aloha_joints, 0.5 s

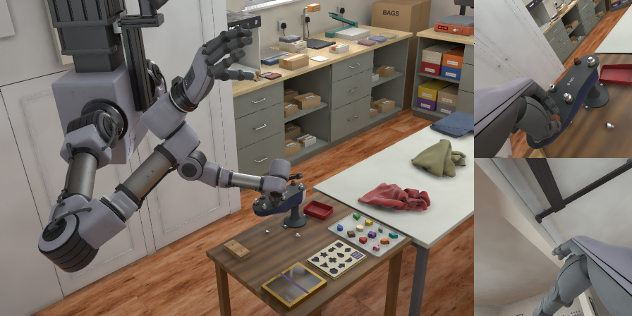R joints 20 73 136 -27 -47 123, 451 -341 972, 96 26 11, 2 -44 90, 96, tips 15 -12 123, 26 105 124, 5 106 125, -16 106 122, -40 102 103. L joints 18 -4 62 -37 -96 117, 456 343 190, 2 0 -100, 40 -92 0, 9, tips 14 -34 124, 21 -58 125, 5 -58 125, -12 -42 56, -28 -40 51. Torso joints 689. Base. Camera 556 -1279 1232, -13 88 -46, 99 11 -7
[0.314, -0.068, 1.084, -0.649, -1.677, 2.040, 0.09, 0.014, -0.034, 0.124, 0.021, -0.058, 0.125, 0.005, -0.058, 0.125, -0.012, -0.042, 0.056, -0.028, -0.040, 0.051, 0.345, 1.272, 2.368, -0.473, -0.814, 2.152, 1.00, 0.015, -0.012, 0.123, 0.026, 0.105, 0.124, 0.005, 0.106, 0.125, -0.016, 0.106, 0.122, -0.040, 0.102, 0.103, 0.689, 0.000, 0.000, 0.000]

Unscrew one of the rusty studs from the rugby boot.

[0.620, 0.038, 0.678, -0.117, -1.929, 2.902, 0.00, 0.019, -0.059, 0.114, 0.020, -0.048, 0.120, 0.005, -0.046, 0.120, -0.012, -0.043, 0.056, -0.027, -0.040, 0.051, 0.346, 1.273, 2.368, -0.471, -0.813, 2.151, 1.00, 0.015, -0.012, 0.123, 0.026, 0.105, 0.124, 0.005, 0.106, 0.125, -0.016, 0.106, 0.122, -0.040, 0.102, 0.103, 0.688, 0.000, 0.000, 0.000]
